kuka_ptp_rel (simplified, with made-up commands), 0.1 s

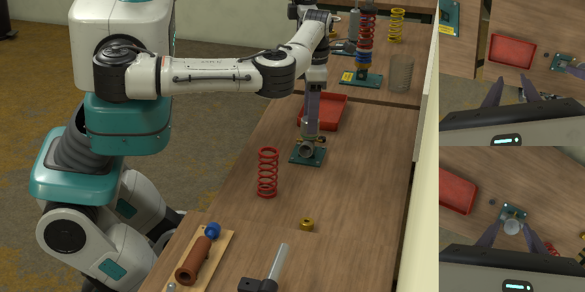R joints 89 1 -88 71 -91 92 -110, 480 50 99, 0 0 -100, 0 -100 0, 65. L joints 91 53 -79 96 92 -102 48, 479 290 165, 0 0 -100, 8 -100 0, 48. Torso joints 217. Base. Camera 249 -1573 932, 0 87 -49, 100 0 0

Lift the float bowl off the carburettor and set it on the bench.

R: GRIP(41.8)
